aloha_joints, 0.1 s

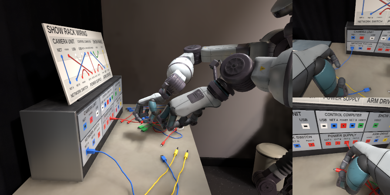R joints 116 31 -105 105 36 -65 128, 800 35 891, 21 42 -88, 90 -44 0, 0, tips 24 43 133, 27 68 136, 9 56 78. L joints 104 86 -79 128 56 -53 88, 653 350 1010, 20 -43 -88, -91 -42 0, 22, tips 24 -29 133, 25 -87 135, 9 -54 93. Torso joints 423. Base. Camera 697 960 1275, 8 -96 -26, -100 -8 -1
[1.812, 1.493, -1.373, 2.234, 0.982, -0.921, 1.532, 0.18, 0.024, -0.029, 0.133, 0.025, -0.087, 0.135, 0.009, -0.054, 0.093, 2.023, 0.537, -1.830, 1.839, 0.632, -1.142, 2.234, 0.00, 0.024, 0.043, 0.133, 0.027, 0.068, 0.136, 0.009, 0.056, 0.078, 0.423, 0.000, 0.000, 0.000]

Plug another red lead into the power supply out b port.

[1.813, 1.494, -1.373, 2.234, 0.984, -0.921, 1.530, 0.18, 0.024, -0.029, 0.133, 0.025, -0.087, 0.135, 0.009, -0.054, 0.092, 2.015, 0.429, -1.790, 1.741, 0.670, -1.408, 2.442, 0.00, 0.025, 0.048, 0.131, 0.028, 0.064, 0.133, 0.009, 0.056, 0.078, 0.422, 0.000, 0.000, 0.000]
